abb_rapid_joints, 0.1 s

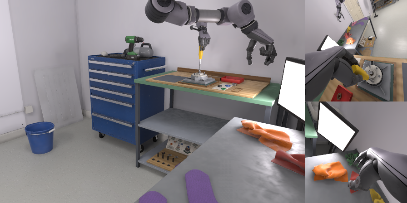R joints -21 28 114 11 -56 26, 381 -400 1121, 0 0 -100, 98 -17 0, 53, tips 15 13 124, 24 81 125, 5 81 126, -11 40 66, -27 38 59. L joints 24 33 61 65 -102 -102, 440 457 1109, -5 1 -100, 2 100 1, 21, tips 15 -25 124, 22 -61 126, 5 -62 124, -12 -43 55, -28 -40 51. Torso joints 795. Base. Camera -215 -1330 1243, 15 95 -29, 99 -16 1
T_ROB_R: MoveAbsJ [-21.4,28.1,114.4,10.9,-56.3,25.9], vmax, fine, tool0;
T_ROB_R: g_MoveTo 52.6;
T_ROB_R: Set_thumb [14.8,13.2,124.3];
T_ROB_R: Set_index [23.6,80.7,125.3];
T_ROB_R: Set_middle [5.0,80.9,125.7];
T_ROB_R: Set_ring [-11.3,39.7,66.0];
T_ROB_R: Set_little [-27.1,37.8,59.1];
T_ROB_L: MoveAbsJ [24.4,33.4,60.9,65.0,-101.5,-102.0], vmax, fine, tool0;
T_ROB_L: g_MoveTo 21.1;
T_ROB_L: Set_thumb [14.8,-25.2,124.1];
T_ROB_L: Set_index [21.7,-61.1,125.5];
T_ROB_L: Set_middle [5.0,-61.7,124.5];
T_ROB_L: Set_ring [-11.8,-42.7,55.2];
T_ROB_L: Set_little [-27.7,-40.0,50.9];
Set_torso [795.4];
Set_base [0.0,0.0,0.0];

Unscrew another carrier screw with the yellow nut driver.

T_ROB_R: MoveAbsJ [-21.4,28.1,114.5,10.8,-56.4,25.9], vmax, fine, tool0;
T_ROB_R: g_MoveTo 52.9;
T_ROB_R: Set_thumb [15.4,12.5,124.1];
T_ROB_R: Set_index [23.8,81.2,125.3];
T_ROB_R: Set_middle [5.0,80.7,125.7];
T_ROB_R: Set_ring [-11.4,39.7,66.1];
T_ROB_R: Set_little [-27.1,37.8,59.2];
T_ROB_L: MoveAbsJ [9.1,40.3,77.6,75.4,-78.6,-71.4], vmax, fine, tool0;
T_ROB_L: g_MoveTo 6.7;
T_ROB_L: Set_thumb [20.5,-64.2,107.1];
T_ROB_L: Set_index [19.7,-41.5,116.9];
T_ROB_L: Set_middle [5.0,-40.9,112.8];
T_ROB_L: Set_ring [-11.6,-42.5,55.5];
T_ROB_L: Set_little [-27.4,-39.5,51.1];
